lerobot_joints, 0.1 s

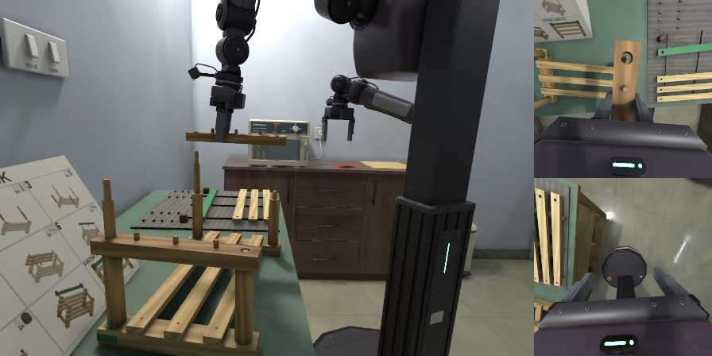R joints 3 0 -36 111 5 -114 32, 375 -14 282, 0 0 -100, 0 -100 0, 110. L joints 25 137 -95 131 -18 -1 -36, 100 526 307, 6 10 -99, 87 -50 0, 35. Torso joints 924. Base. Camera -670 709 367, 91 -37 -21, -37 -93 3
{"right_j1.pos": 2.8, "right_j2.pos": 0.2, "right_j3.pos": -36.4, "right_j4.pos": 111.4, "right_j5.pos": 4.5, "right_j6.pos": -113.6, "right_j7.pos": 32.2, "right_grip.pos": 100, "left_j1.pos": 24.9, "left_j2.pos": 137.4, "left_j3.pos": -94.8, "left_j4.pos": 130.7, "left_j5.pos": -17.7, "left_j6.pos": -0.9, "left_j7.pos": -35.7, "left_grip.pos": 32, "t1.pos": 924.4, "forward.pos": 0.0, "left.pos": 0.0, "turn_left.pos": 0.0}

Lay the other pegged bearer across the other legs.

{"right_j1.pos": 2.7, "right_j2.pos": 0.2, "right_j3.pos": -36.4, "right_j4.pos": 111.3, "right_j5.pos": 4.5, "right_j6.pos": -113.5, "right_j7.pos": 32.2, "right_grip.pos": 100, "left_j1.pos": 26.3, "left_j2.pos": 134.0, "left_j3.pos": -97.0, "left_j4.pos": 129.0, "left_j5.pos": -17.1, "left_j6.pos": -2.9, "left_j7.pos": -36.4, "left_grip.pos": 23, "t1.pos": 925.4, "forward.pos": 0.0, "left.pos": 0.0, "turn_left.pos": 0.0}
